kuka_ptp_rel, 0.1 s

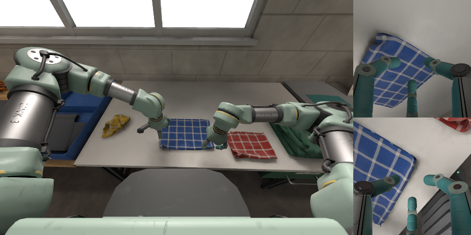R joints 79 43 -94 131 -143 105 57, 390 -172 903, 10 -1 -99, -99 4 -10, 48, tips 0 -32 147, 27 16 146, -27 16 147. L joints 102 22 -123 114 92 -69 3, 476 83 903, 23 -3 -97, 40 92 7, 48, tips 0 32 146, 28 -16 146, -27 -16 146. Torso joints 395. Base. Head 0 49. Camera 105 -1 1427, 66 0 -75, 0 -100 0

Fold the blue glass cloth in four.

R: PTP_REL {A1 -0.49, A2 -1.01, A3 0.87, A4 -0.57, A5 0.04, A6 1.03, A7 3.01}
R: GRIP(47.9)
L: PTP_REL {A1 -0.59, A2 -0.57, A3 0.77, A4 -3.33, A5 2.40, A6 -0.21, A7 -7.29}
